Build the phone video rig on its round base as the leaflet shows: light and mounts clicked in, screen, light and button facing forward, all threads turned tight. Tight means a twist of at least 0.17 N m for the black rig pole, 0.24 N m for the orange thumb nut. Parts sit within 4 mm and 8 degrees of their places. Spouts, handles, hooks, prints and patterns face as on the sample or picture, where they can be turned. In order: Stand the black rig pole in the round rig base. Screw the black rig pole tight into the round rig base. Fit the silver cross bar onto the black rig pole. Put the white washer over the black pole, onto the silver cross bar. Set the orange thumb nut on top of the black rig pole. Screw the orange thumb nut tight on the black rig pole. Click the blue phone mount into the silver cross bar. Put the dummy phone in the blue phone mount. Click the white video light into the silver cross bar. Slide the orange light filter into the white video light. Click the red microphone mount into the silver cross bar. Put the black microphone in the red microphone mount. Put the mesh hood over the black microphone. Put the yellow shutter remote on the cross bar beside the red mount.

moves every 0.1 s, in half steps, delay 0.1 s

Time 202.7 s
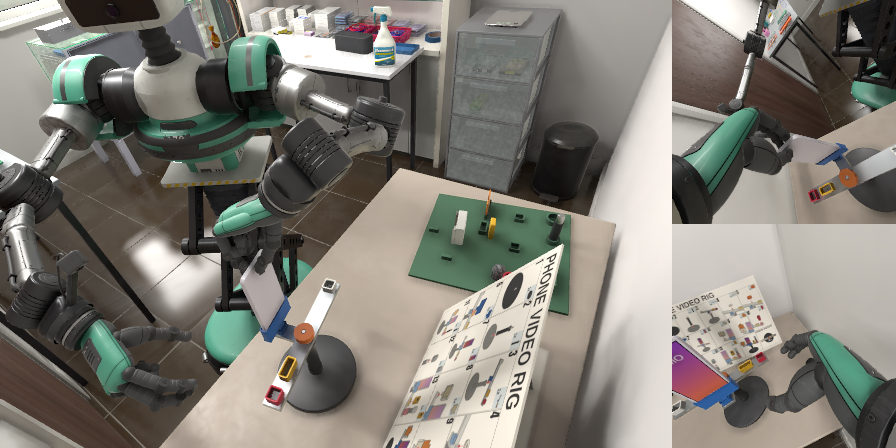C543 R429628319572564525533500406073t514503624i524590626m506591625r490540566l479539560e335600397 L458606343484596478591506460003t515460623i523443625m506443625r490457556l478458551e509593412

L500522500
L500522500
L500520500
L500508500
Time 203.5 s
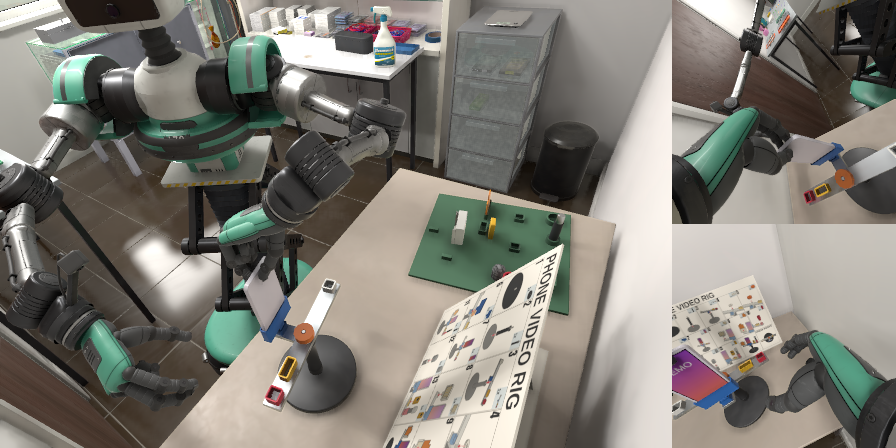C543 R429628318572564526533501406073t514503624i524590626m506591625r490540566l479539560e335600397 L458610343484596478591506460002t515460623i523443625m505443625r490457556l478458551e509594413

hold
Lt501489496i499506498m500506498
Lt500499500i500500501m500501500
Lt500501500i500499500m500499500
Lt500501500i500499500m500498500
L500500500t500502499i500498499m500498499
Lt500502500i500497500m500497500
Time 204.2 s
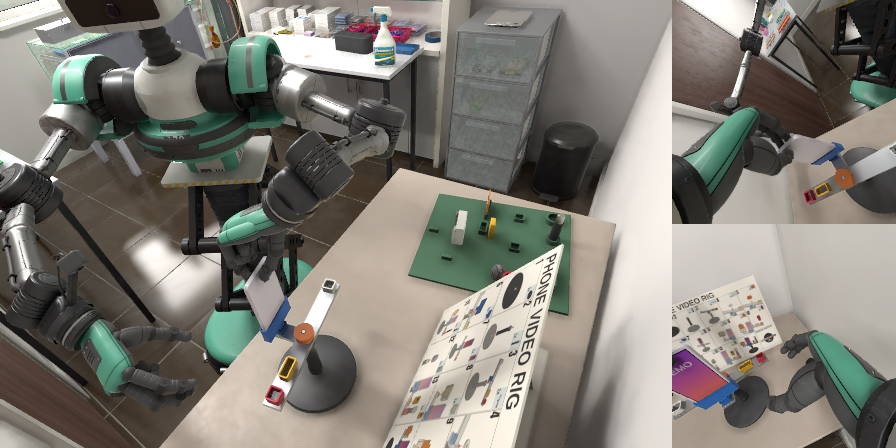C543 R429628318572564525533500406073t514503624i524590626m506591625r490540566l479539560e335600397 L458609343484596478591506460007t515463623i523441625m505441625r490457556l478458551e509594413

Lt500510500i500491500m500492500r500502503l501502502
L500496502t500515501i500486500m500487500r500501503l501502503
L501482504t500515501i500487500m501487500r500502507l501502506
L502466509t500510501r500501505
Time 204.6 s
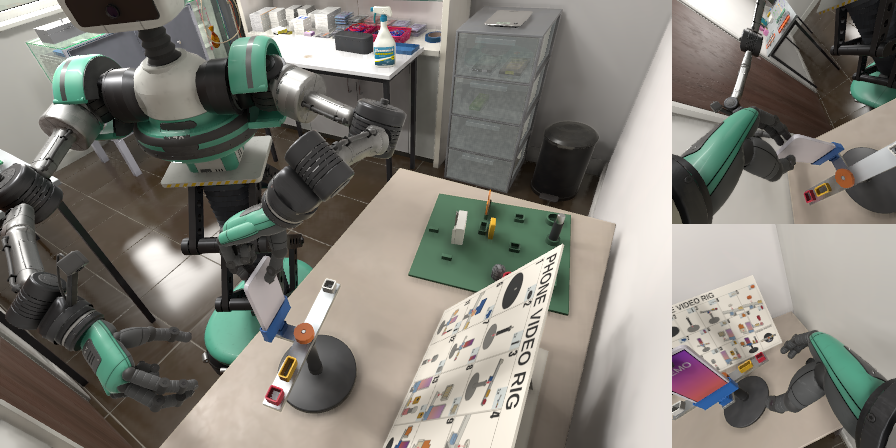C543 R429628318572564525533501406073t514503624i524590626m506591625r490540566l479539560e335600397 L458608343484596478591506460034t515477624i523428625m506429625r490459560l479460554e509594413

L504454511r500500504l500501503e504480501
L507456514r500500502l500500502
L518470520500500502500r500500502l500500502
L531490527
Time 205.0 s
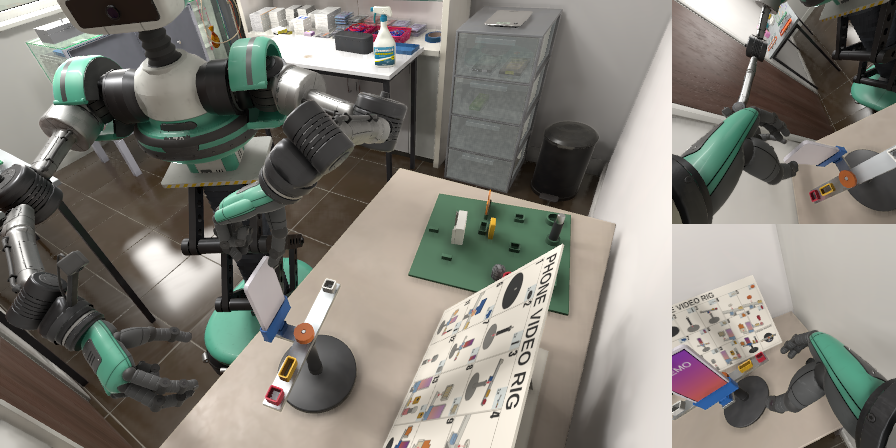C543 R429628318572564525533500406073t514503624i524590626m506591625r490540566l479539560e335600397 L460600346484596478591506460042t515481624i523425625m506425625r490459564l479461558e511591414

L553514540
L569530552r500501501
L579540560502500498500
L583544563503500497500
